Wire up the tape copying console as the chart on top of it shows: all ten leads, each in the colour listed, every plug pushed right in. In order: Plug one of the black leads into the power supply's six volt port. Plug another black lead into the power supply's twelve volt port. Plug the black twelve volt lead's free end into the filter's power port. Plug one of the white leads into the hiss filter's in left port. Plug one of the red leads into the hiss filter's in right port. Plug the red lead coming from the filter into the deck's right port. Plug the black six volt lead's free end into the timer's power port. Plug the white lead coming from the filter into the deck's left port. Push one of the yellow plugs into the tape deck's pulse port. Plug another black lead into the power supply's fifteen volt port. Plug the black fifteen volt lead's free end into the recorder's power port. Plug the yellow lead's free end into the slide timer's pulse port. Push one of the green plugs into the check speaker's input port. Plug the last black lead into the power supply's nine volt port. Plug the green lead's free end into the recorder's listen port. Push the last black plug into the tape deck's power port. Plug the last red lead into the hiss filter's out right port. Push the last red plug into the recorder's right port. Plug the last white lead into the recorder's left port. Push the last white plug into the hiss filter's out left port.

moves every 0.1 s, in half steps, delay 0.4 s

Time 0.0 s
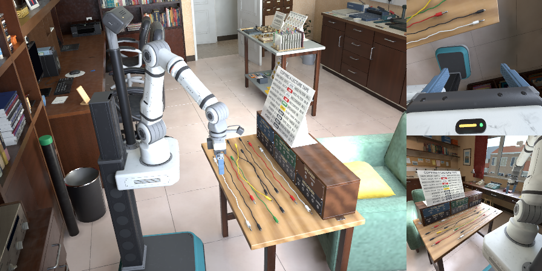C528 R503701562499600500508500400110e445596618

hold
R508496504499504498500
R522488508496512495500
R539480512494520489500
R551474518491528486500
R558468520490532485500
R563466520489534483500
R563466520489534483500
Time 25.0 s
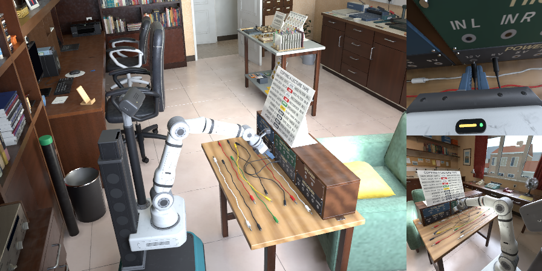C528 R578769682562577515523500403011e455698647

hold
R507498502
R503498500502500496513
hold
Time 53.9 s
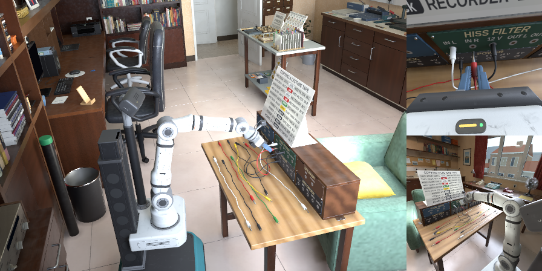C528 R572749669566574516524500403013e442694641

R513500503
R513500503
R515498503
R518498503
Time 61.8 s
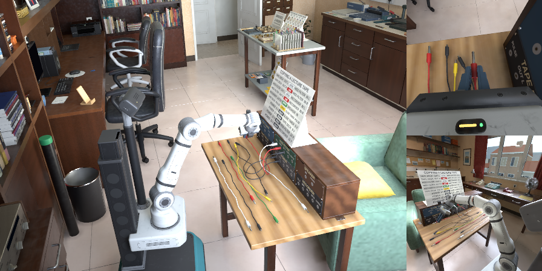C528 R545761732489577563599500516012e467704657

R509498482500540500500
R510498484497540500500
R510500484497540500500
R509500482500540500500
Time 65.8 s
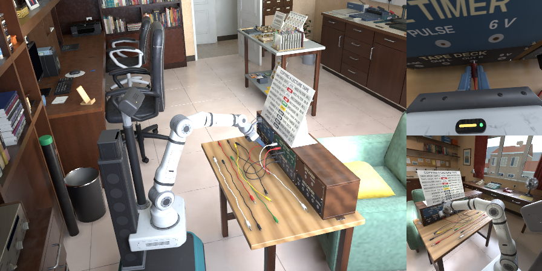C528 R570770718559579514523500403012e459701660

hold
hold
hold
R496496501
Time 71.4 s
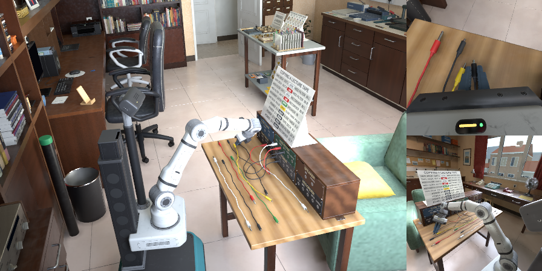C528 R533778742462576552580500559011e476711667

hold
hold
hold
hold
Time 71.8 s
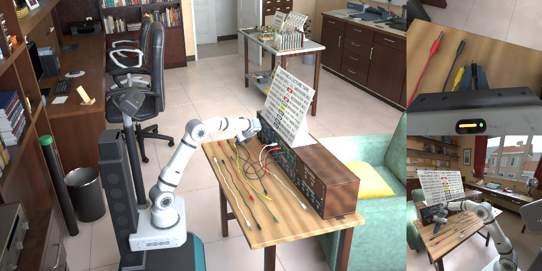C528 R533778742462576552580500559011e476712667

R496476498
R495450497500502500500
R500428490500514500500
R510426487500526500500
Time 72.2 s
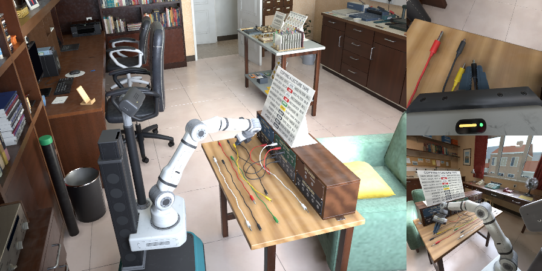C528 R533778742462576552580500559011e476712667

R516434482500536500500
R519452482500538500500
R519470479500540500500
R519482479500540500500
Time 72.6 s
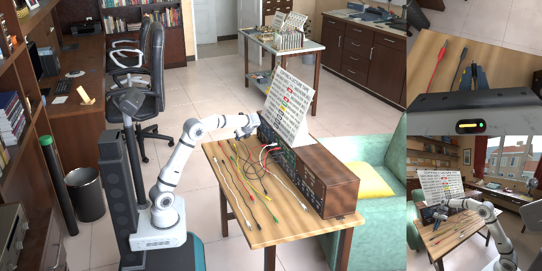C528 R533768741465576554584500554011e473709665

R521488478500540500500
R522490479500540500500
R521490478500540500500
R521490478500540500500
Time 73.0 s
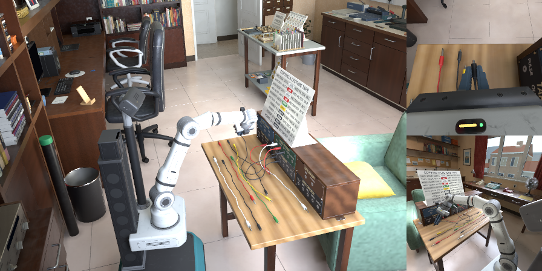C528 R537759737481577561596500529011e466704659

R521490478500538500500
R521490478500538500500
R519488476499540498500
R520490473499540498500
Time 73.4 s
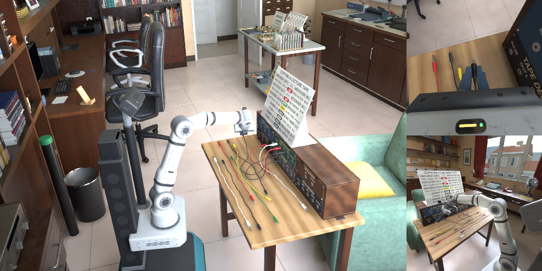C528 R541757732499576564600501501011e459700655

R518490475500540500500
R521490475500540500500
R519490476500540500500
R520490473500540500500
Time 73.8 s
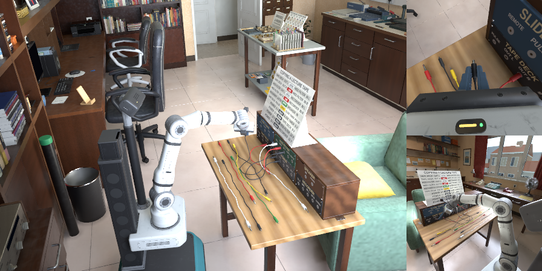C528 R545755728517577562596500473011e453697651

R520490473498540501500
R518490472498538501500
R518490472500538500500
R518490472500540500500
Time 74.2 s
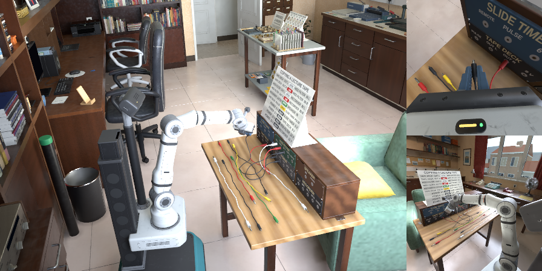C528 R549753723534576555585501447011e447695649

R518490475500540500500
R518490472500540500500
R517490470500540500500
R518490472500540500500
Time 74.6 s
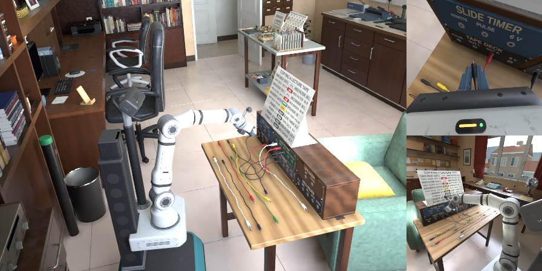C528 R553751717547577543567501426011e444695648

R528492477500538500500
R539494481500536500500
R545500491500524500500
R541508502
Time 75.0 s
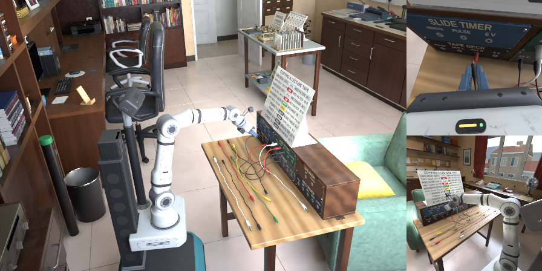C528 R557749711557577528544501410011e443694648

R527508504
hold
hold
hold
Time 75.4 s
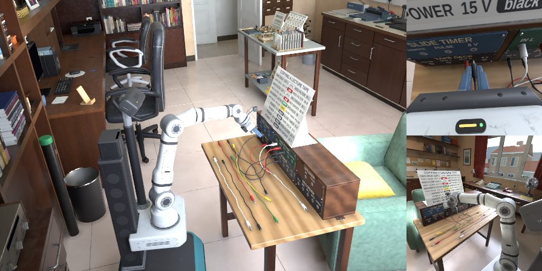C528 R565748708562577516524501403011e447696651

R507500502500502500500
R514500504
R517502504
R511500501
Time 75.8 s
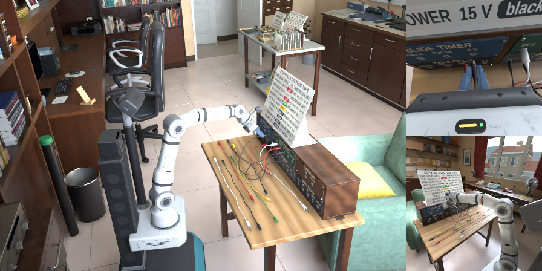C528 R567749709562577516524500403011e450697653

R510500502
R510500502
R513500503
R517498504
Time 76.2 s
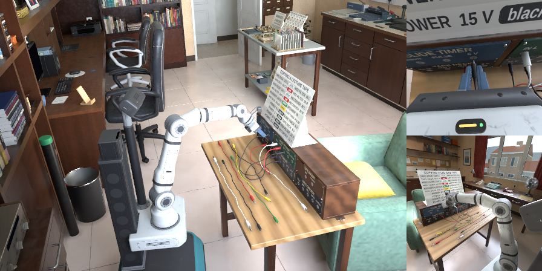C528 R570749709562577515523500403011e452697654

R519498505
R522500505
R519500505
hold
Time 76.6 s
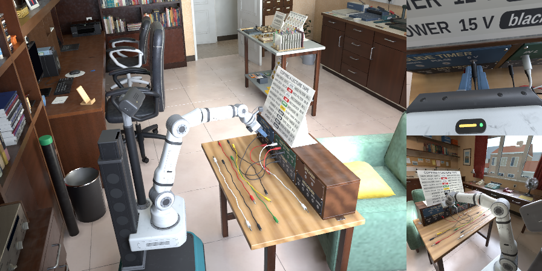C528 R571749710562577515523500403011e454698655

hold
R507498502
R503498500500500497513
hold
R503498500500500497500
hold
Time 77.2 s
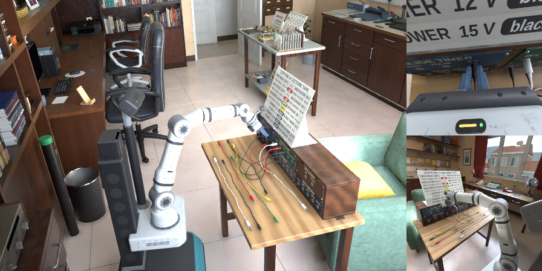C528 R573749710561578515523500403011e456699656

R496498501
R482484497
R466472487500502500510
R457468458500508500500
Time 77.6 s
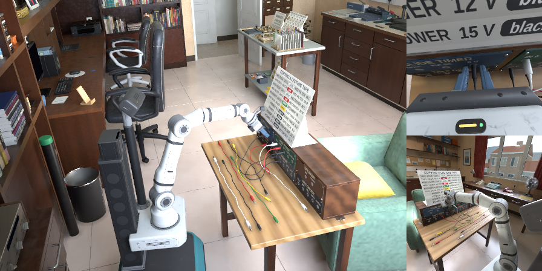C528 R573749710562577515523500403024e456699656

R461478428499514498514
R478492401499520498500
R496506389500524500500
R512512383498528501500
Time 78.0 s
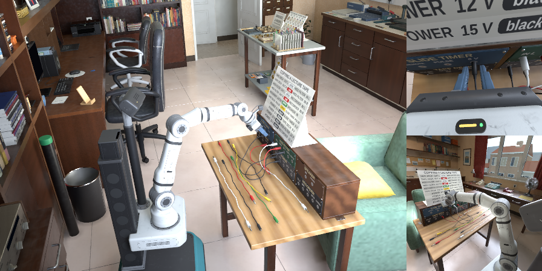C528 R570746709562577515523500403024e452697654

R520506383498530501500
R524504384498530501500
R527502385500528500500
R525500386499528498500
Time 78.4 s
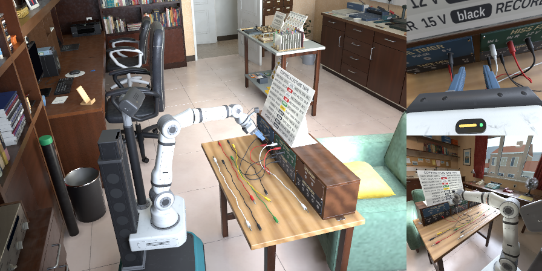C528 R565744691564577507510500401038e443694647

R527500385499528498500
R527500385498530501500
R527502385498530501500
R525500386499528498500
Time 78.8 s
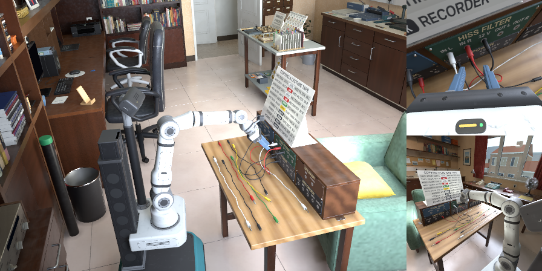C528 R570745667564577493490500401038e443694644

R524500384499528498500
R525500386500528500500
R526504387500528500500
R528512389499528498500
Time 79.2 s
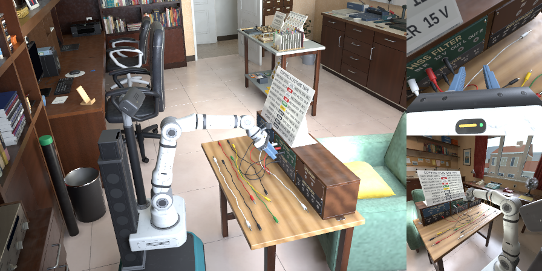C528 R576745643561577480470499405038e447695641

R532522391495528497500
R535536398495526494500
R540548407494524492500
R542558419492522491500
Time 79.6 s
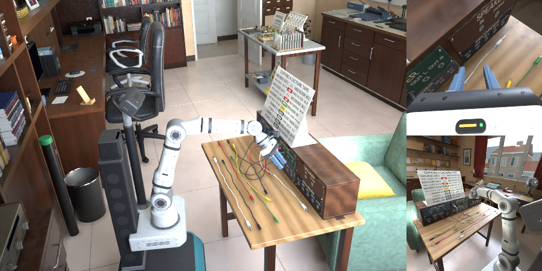C528 R581746620556577469452500412038e454697638

R542562432491518489500
R533550449492514491500
R523534465495510494500
R512516483
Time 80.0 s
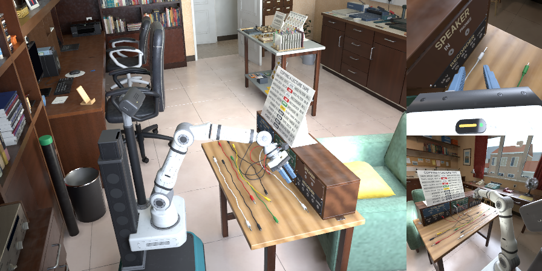C528 R588753598552574457436499423038e465701633

hold
R500498500499500498500
hold
hold
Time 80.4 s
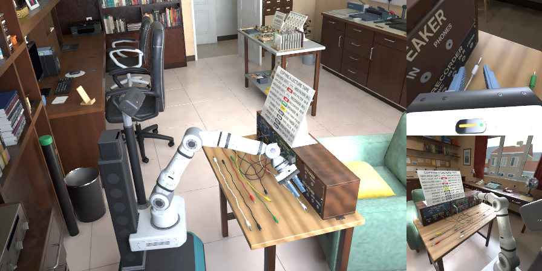C528 R595763587550569448428500430038e474706630

R507518499500500500496
R515536496
R515552493500502500500
R511554494
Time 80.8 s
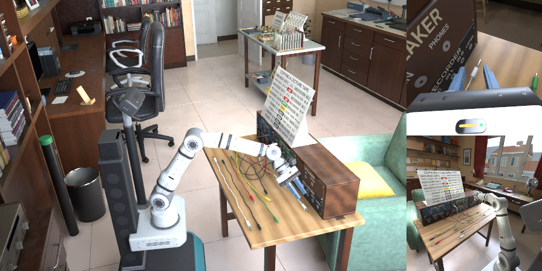C528 R595764586551568447428500431038e475706630

R506546498
R502534499
R500514500
hold
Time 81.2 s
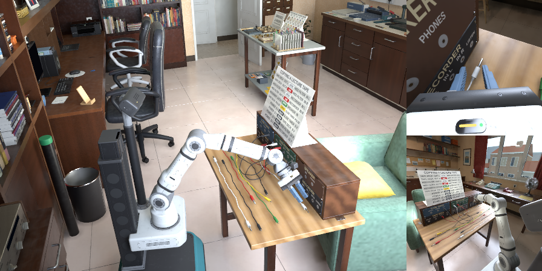C528 R598770585550568447428500431034e478708630

hold
R498500501500500500467
hold
hold
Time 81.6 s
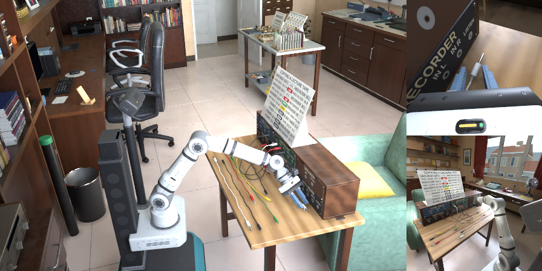C528 R598777585550568447427500431034e480710629

hold
hold
hold
hold
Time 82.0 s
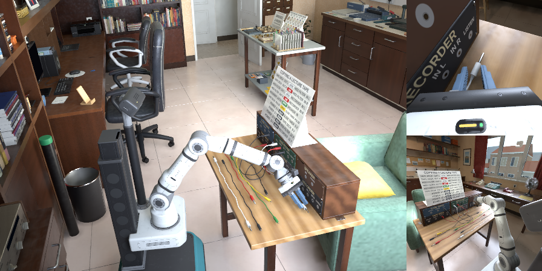C528 R598778585550568447427500431023e480710629

hold
R487478497
R475456498
R454432504501496502500
R442426517504494505500
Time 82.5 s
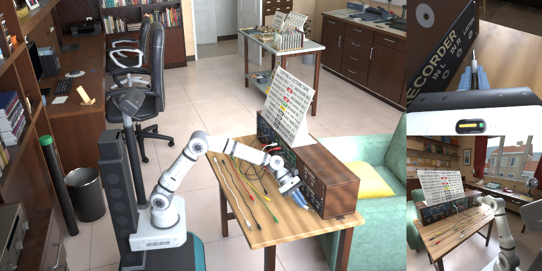C528 R598778585550568447427500431013e480710629

R429420530508492506500
R428424541509490508500
R428430551508486509500
R432434562506484508500
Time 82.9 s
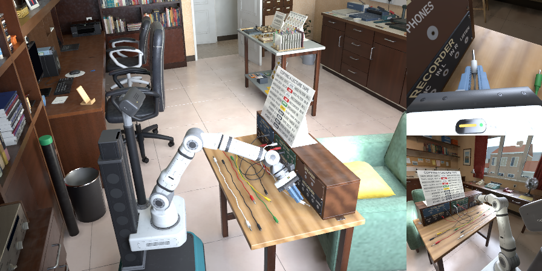C528 R592768585551569448429500430013e474706630

R439448577506482508500
R447464593505480506500
R460482606503478503500
R468492612501476502500
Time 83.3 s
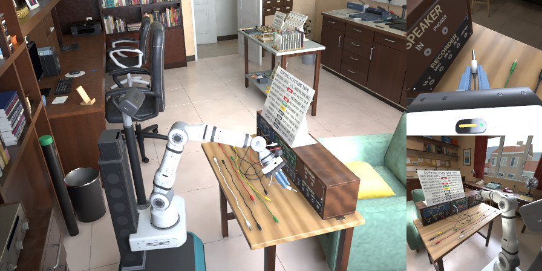C528 R577753594551574456435500424013e458698633

R475500614501476502500
R476502616501476502500
R476500616501476502500
R476500616501476502500
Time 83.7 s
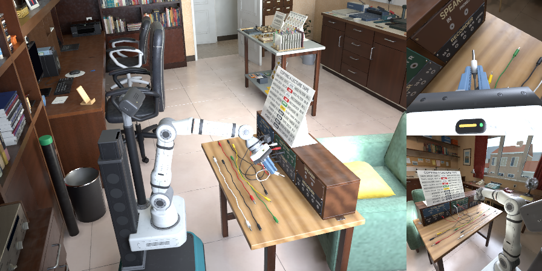C528 R567746613555576465446500416013e443694637

R475502617500476500500
R475502617500476500500
R473500615500476500500
R475500614501476502500
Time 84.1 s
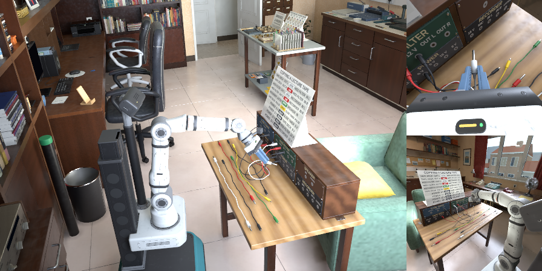C528 R562745637559576475461500408013e435693639

R476502616503474500500
R476500616503474500500
R475500617500476500500
R475500617500476500500
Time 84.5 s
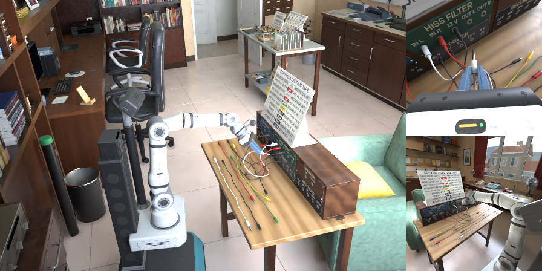C528 R556746661563576484477499403013e431692640

R478508617502476499500
R482514616502476499500
R491530611502476496500
R499544605502478493500
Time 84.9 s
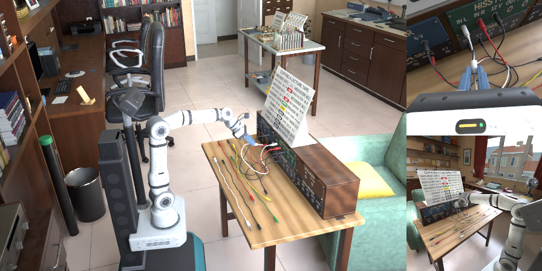C528 R551746684564576495494499400013e431692641

R508560597502480490500
R516570591503484487500
R524574579503486487500
R529566570502488490500
